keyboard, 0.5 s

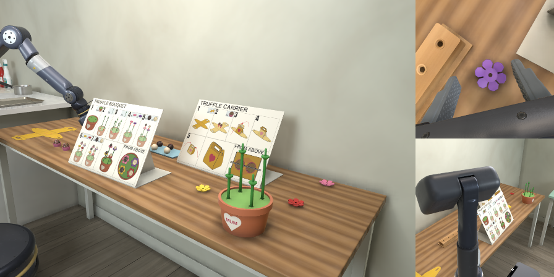R -512 403 1474, 47 88 8, 16 1 -99, 68. Base. Camera 475, 1 27 96, 100 -2 0

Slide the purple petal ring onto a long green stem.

> f32 s1
